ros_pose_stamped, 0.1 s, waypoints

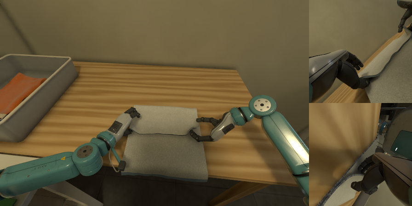R 516 -131 33, 50 71 -50, -86 38 -33, 42, tips 15 18 125, 21 75 125, 4 75 125. L 511 125 35, 63 -23 -74, -69 25 -67, 43, tips 16 -18 124, 21 -75 125, 4 -75 125. Base. Head 6 46. Camera 185 8 495, 69 7 -72, 10 -99 0
right_pose: {position: {x: 0.5155, y: -0.1308, z: 0.0326}, orientation: {x: -0.538, y: 0.679, z: 0.140, w: 0.480}}
right_gripper: {position: 0.0424}
right_thumb: {thumb_x: 0.0154, thumb_y: 0.0178, thumb_z: 0.1247}
right_index: {index_x: 0.0209, index_y: 0.0754, index_z: 0.1252}
right_middle: {middle_x: 0.0042, middle_y: 0.0751, middle_z: 0.1253}
left_pose: {position: {x: 0.5109, y: 0.1246, z: 0.0346}, orientation: {x: -0.534, y: 0.764, z: -0.296, w: 0.208}}
left_gripper: {position: 0.0427}
left_thumb: {thumb_x: 0.0157, thumb_y: -0.0177, thumb_z: 0.1242}
left_index: {index_x: 0.0212, index_y: -0.0754, index_z: 0.1255}
left_middle: {middle_x: 0.0041, middle_y: -0.0753, middle_z: 0.1254}
base: {forward: 0.0000, left: 0.0000, turn_left: 0.000}
head: {pan: 0.101, tilt: 0.800}

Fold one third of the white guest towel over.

right_pose: {position: {x: 0.5025, y: -0.1388, z: 0.0360}, orientation: {x: -0.532, y: 0.682, z: 0.143, w: 0.480}}
right_thumb: {thumb_x: 0.0153, thumb_y: 0.0180, thumb_z: 0.1247}
right_index: {index_x: 0.0207, index_y: 0.0756, index_z: 0.1250}
right_middle: {middle_x: 0.0040, middle_y: 0.0761, middle_z: 0.1250}
left_pose: {position: {x: 0.4967, y: 0.1269, z: 0.0343}, orientation: {x: -0.533, y: 0.764, z: -0.297, w: 0.210}}
left_gripper: {position: 0.0537}
left_thumb: {thumb_x: 0.0155, thumb_y: -0.0066, thumb_z: 0.1245}
left_index: {index_x: 0.0209, index_y: -0.0749, index_z: 0.1251}
left_middle: {middle_x: 0.0040, middle_y: -0.0762, middle_z: 0.1253}
base: {forward: 0.0006, left: 0.0000, turn_left: 0.000}
head: {pan: 0.085, tilt: 0.794}
